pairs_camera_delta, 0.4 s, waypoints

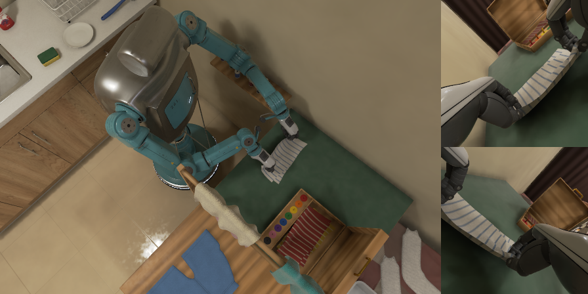R 213 86 1430, 10 38 92, 75 58 -32, 0, tips 15 42 122, 21 55 124, 5 55 124. L 322 -53 1477, 9 38 92, -74 -59 31, 0, tips 16 -43 122, 20 -57 124, 4 -55 124. Base. Camera 2226, -6 -35 -94

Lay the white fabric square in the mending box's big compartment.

R: position x=+48 y=+20 z=-140 rotation rx=-9.6 ry=+10.4 rz=-4.4 thumb thumb_x=+1 thumb_y=+9 thumb_z=-3 index index_x=-1 index_y=-7 index_z=-3 middle middle_x=+0 middle_y=-1 middle_z=-1 | L: position x=+54 y=+24 z=-142 rotation rx=-11.0 ry=+12.1 rz=-4.7 thumb thumb_x=+1 thumb_y=-10 thumb_z=-4 index index_x=+0 index_y=+8 index_z=-3 middle middle_x=+0 middle_y=+2 middle_z=-1
